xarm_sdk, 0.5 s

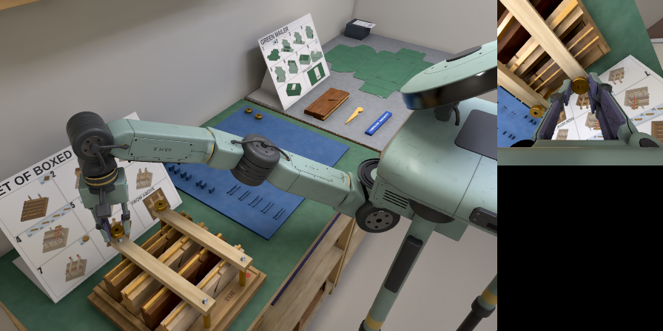R 638 493 185, 0 0 -100, 62 78 0, 28. Base. Camera 92 779 831, 44 -63 -64, -80 -59 3
arm.set_servo_cartesian([637.9, 493.1, 184.9, -179.9, 0.0, 141.7])
arm.set_gripper_position(200)
base.move(0.0, 0.0, 0.0)

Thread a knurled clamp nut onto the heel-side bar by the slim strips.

arm.set_servo_cartesian([636.2, 492.7, 180.6, -179.9, 0.0, 142.2])
arm.set_gripper_position(138)
